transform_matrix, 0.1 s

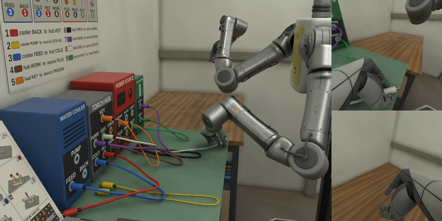R 504 -442 293, 37 21 -91, 43 -90 -3, 18, tips 15 27 134, 16 75 136, 7 47 80, -11 43 71. L 400 113 14, -43 -41 -80, -71 70 3, 8, tips 16 -33 132, 17 -65 134, 7 -49 69, -11 -46 60. Base. Camera 330 1410 507, 22 -94 -27, -97 -23 0
right matrix: 0.822 0.435 0.368 0.504 0.383 -0.900 0.208 -0.442 0.422 -0.030 -0.906 0.293; gripper: 0.018; thumb: 0.015 0.027 0.134; index: 0.016 0.075 0.136; middle: 0.007 0.047 0.080; ring: -0.011 0.043 0.071
left matrix: -0.550 -0.713 -0.435 0.400 -0.585 0.701 -0.409 0.113 0.596 0.029 -0.802 0.014; gripper: 0.008; thumb: 0.016 -0.033 0.132; index: 0.017 -0.065 0.134; middle: 0.007 -0.049 0.069; ring: -0.011 -0.046 0.060
base: 0.000 0.000 0.000

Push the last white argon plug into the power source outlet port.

right matrix: 0.822 0.435 0.368 0.505 0.383 -0.900 0.208 -0.441 0.422 -0.030 -0.906 0.293; index: 0.016 0.076 0.136
left gripper: 0.017; thumb: 0.015 -0.025 0.133; index: 0.016 -0.075 0.134; middle: 0.007 -0.049 0.071; ring: -0.011 -0.045 0.064
